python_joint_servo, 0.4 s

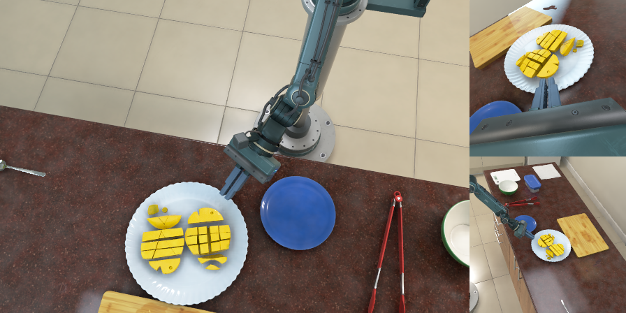R joints 8 44 107 21 -23 -158, 597 -173 59, 70 -42 -58, -52 -86 0, 4. Camera 865 -102 947, -37 -8 -93, -19 98 0
arm.servo_j([0.134, 0.772, 1.872, 0.358, -0.396, -2.751])
arm.gripper.move(0.004)

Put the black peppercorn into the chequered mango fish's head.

arm.servo_j([0.146, 0.792, 1.831, 0.345, -0.381, -2.770])
arm.gripper.move(0.006)
